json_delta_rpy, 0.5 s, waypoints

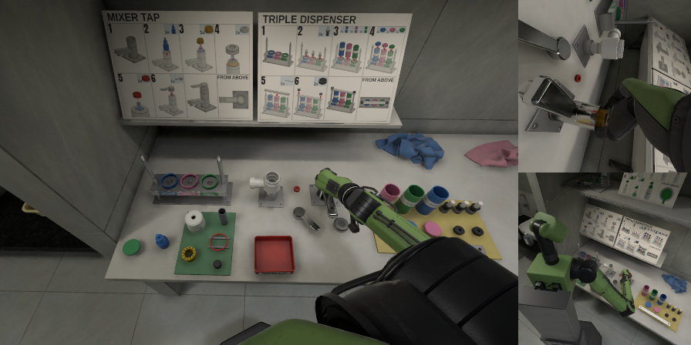R 458 -451 114, 54 -63 -56, 76 65 0, 19, tips 14 22 124, 15 69 125, 7 44 64, -10 42 56. Base. Head -25 53. Camera 116 -32 787, 55 -25 -80, -42 -91 0

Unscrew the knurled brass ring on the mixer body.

{"arm": {"position": {"x": -4.2, "y": -0.1, "z": -0.5}, "rotation": {"roll": -4.7, "pitch": -3.9, "yaw": 9.1}, "grip": 0.26, "thumb": {"thumb_x": 1.7, "thumb_y": -4.3, "thumb_z": 0.1}, "index": {"index_x": 1.4, "index_y": 5.9, "index_z": 0.9}, "middle": {"middle_x": 0.0, "middle_y": 0.0, "middle_z": 2.0}, "ring": {"ring_x": 0.0, "ring_y": -1.0, "ring_z": 1.0}}, "base": {"forward": -0.1, "left": 0.0, "turn_left": 0.0}}
